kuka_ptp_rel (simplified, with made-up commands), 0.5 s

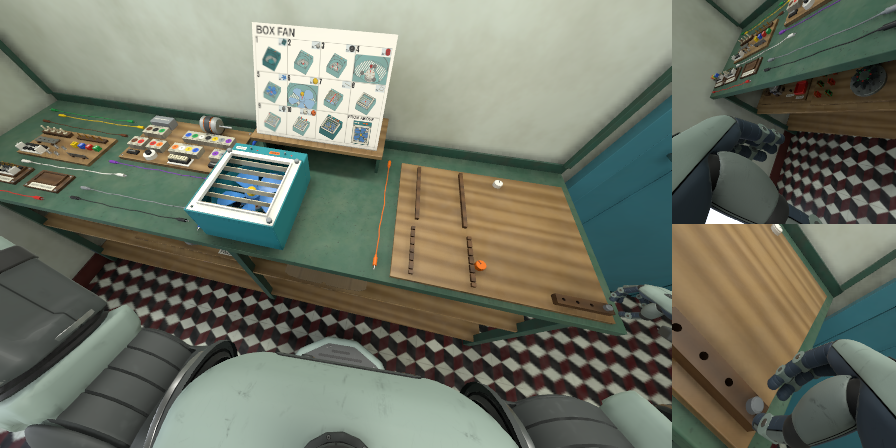R joints 143 61 -52 75 -39 -17 -48, 352 -653 64, 1 0 -100, 100 -8 1, 22, tips 12 22 105, 20 56 106, 6 56 106, -8 34 55. L joints 153 33 -103 127 -58 8 -34, 141 588 169, 0 0 -100, -63 -78 0, 81, tips 13 10 103, 18 -89 104, 3 -89 105, -11 -90 102. Torso joints 720. Base. Head 8 57. Camera 121 9 639, 53 8 -84, 14 -99 0

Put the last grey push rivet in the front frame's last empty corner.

R: PTP_REL {A1 -4.30, A2 2.89, A3 5.21, A4 -1.94, A5 1.72, A6 0.79, A7 -1.60}
R: GRIP(22.0)
